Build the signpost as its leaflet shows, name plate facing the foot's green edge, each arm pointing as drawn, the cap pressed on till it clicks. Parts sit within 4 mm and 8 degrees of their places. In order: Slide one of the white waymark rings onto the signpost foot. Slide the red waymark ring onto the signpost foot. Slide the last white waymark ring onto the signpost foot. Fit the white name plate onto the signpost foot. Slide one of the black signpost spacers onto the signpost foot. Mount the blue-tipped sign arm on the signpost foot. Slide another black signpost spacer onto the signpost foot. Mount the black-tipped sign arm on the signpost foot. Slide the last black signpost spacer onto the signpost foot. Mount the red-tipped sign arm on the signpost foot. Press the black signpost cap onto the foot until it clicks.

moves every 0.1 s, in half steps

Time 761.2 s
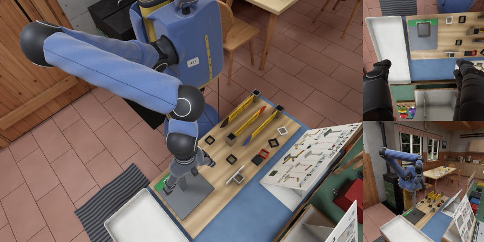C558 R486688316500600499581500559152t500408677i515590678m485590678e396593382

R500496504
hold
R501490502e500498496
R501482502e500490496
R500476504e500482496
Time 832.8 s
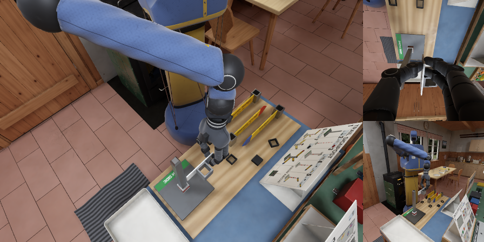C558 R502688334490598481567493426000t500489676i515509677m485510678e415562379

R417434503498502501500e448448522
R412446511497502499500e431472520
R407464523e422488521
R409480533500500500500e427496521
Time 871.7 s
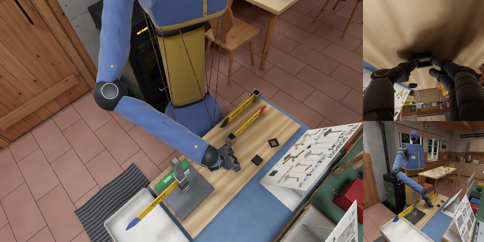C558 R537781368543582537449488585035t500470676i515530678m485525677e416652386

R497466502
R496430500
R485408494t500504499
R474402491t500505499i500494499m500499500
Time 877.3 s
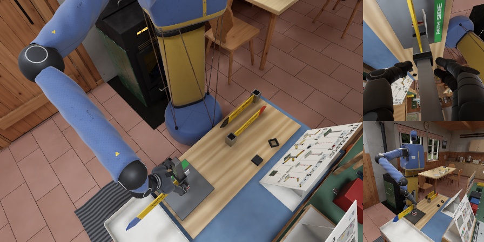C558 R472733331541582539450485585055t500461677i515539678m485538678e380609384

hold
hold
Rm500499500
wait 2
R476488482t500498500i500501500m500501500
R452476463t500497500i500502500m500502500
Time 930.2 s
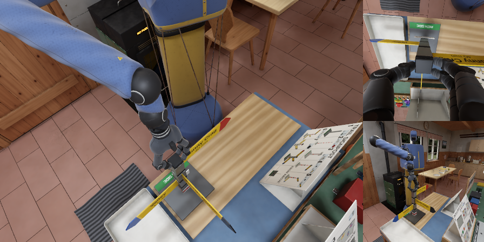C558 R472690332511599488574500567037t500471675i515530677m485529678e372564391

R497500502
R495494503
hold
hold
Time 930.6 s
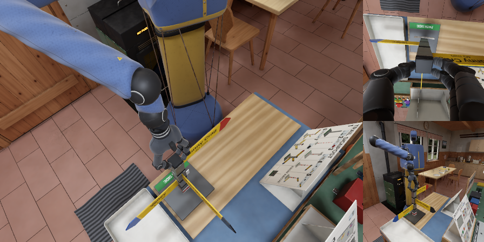C558 R472690332511599488574500567037t500471675i515530678m485530678e372564392

R497498504
R497500504t500520493i500483495m500483495
Rt500507498i500494499m500494499
R497502502t500499500i500501500m500501500
Rt500498500i500502500m500502500
Ri500502500
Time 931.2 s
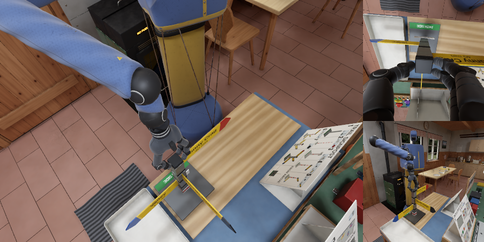C558 R472690332511599488574500567041t500468676i515532678m485532678e372564392

hold
Rt500497500i500503500m500503500
Rm500504500
Rm500503500
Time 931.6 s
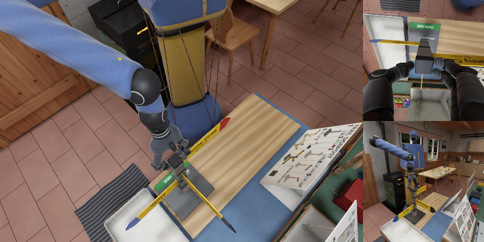C558 R472691332511599488574500567047t500466676i515535678m485535678e372564391

Rt500498500
Rt500496501i500503500m500503500
Rt500496501
hold
Rt500498500
R497496504t500497500i500502500m500502500
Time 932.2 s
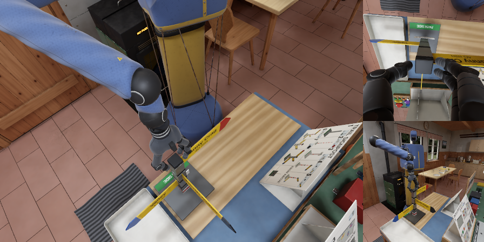C558 R472690332511599488574500567054t500461677i515538678m485538678e372564391

R497482504
R497466504t500496500i500504500m500504500e514486497
R497454515499498498500m500503500e506478503
R497450531496498497500t500497500i500503500m500503500
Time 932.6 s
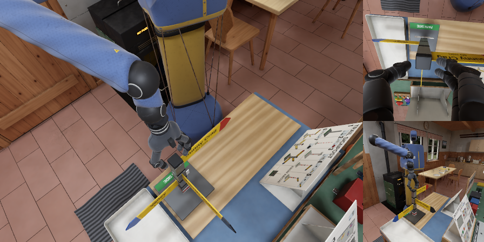C558 R472684333511599488574500568061t500458677i515541678m485541678e370560393

R494466554494500494500
R491484574493500492500t500498500i500502500m500502500
R490494584491500492500t500499500e459512521
R493496585491500492500t500498500i500502500m500502500e463508521
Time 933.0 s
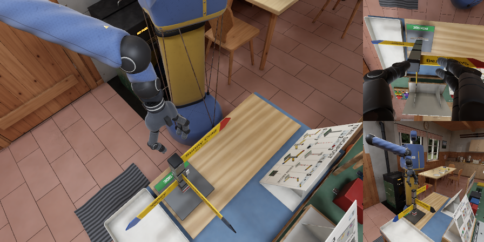C558 R471679345515597483573500568064t500456677i515542678m485542678e359560400

R494498584492500491500t500499500e465512520
R493498582493500492500t500499500
R495498572493500492500i500501500
R496498553496500493500
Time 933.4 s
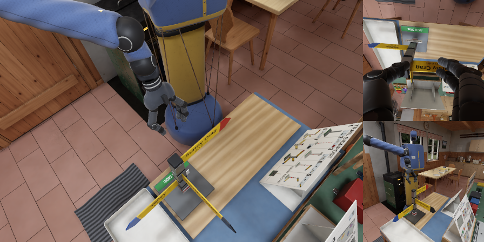C558 R471678365522594475574501567067t500455677i515544678m485544678e349562406

R494498531
R497500511
hold
hold
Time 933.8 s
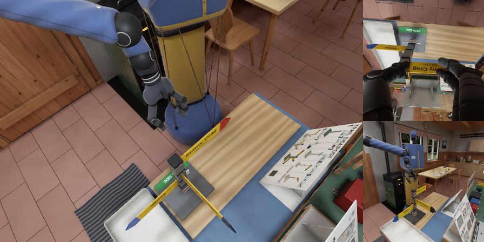C558 R470678368523594475574500567067t500455677i515544678m485544678e347563407

hold
hold
hold
hold
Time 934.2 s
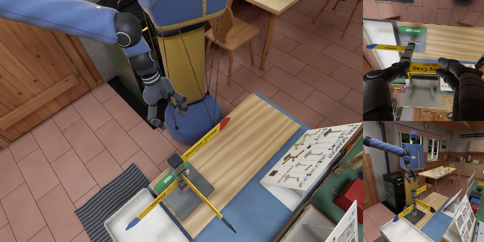C558 R470678369523594475574500567067t500455677i515544678m485544678e347563407

hold
hold
hold
hold
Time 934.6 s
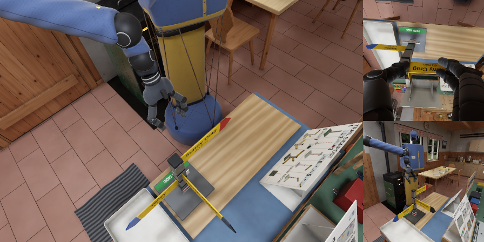C558 R470678368523594475574500567067t500455677i515544678m485544678e347563407

hold
hold
hold
hold
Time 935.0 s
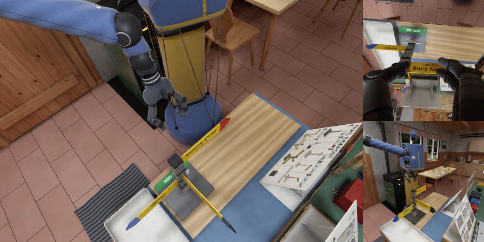C558 R470678368523594475574500567067t500455677i515544678m485544678e347563407

done
